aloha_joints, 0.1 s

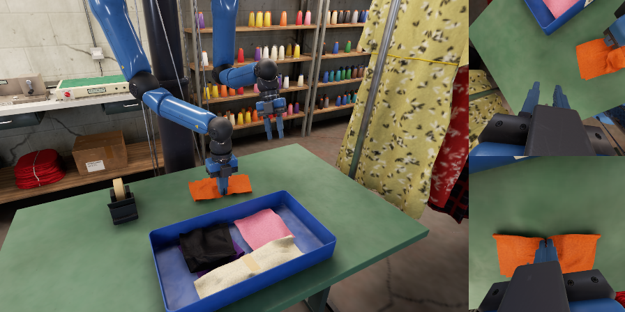R joints -33 15 65 0 -80 34, 446 25 18, 0 0 -100, 0 -100 0, 3. L joints 5 -14 123 2 -87 -50, 422 239 169, 37 0 -93, -65 -71 -26, 30. Torso joints 806. Base. Camera 1112 -232 548, -79 36 -49, 42 91 -1
[0.092, -0.249, 2.146, 0.035, -1.514, -0.867, 0.32, -0.584, 0.264, 1.141, -0.005, -1.404, 0.585, 0.03, 0.806, 0.000, 0.000, 0.000]

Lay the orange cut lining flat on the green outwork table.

[0.092, -0.250, 2.147, 0.035, -1.514, -0.867, 0.32, -0.588, 0.249, 1.201, -0.004, -1.448, 0.588, 0.04, 0.806, 0.000, 0.000, 0.000]
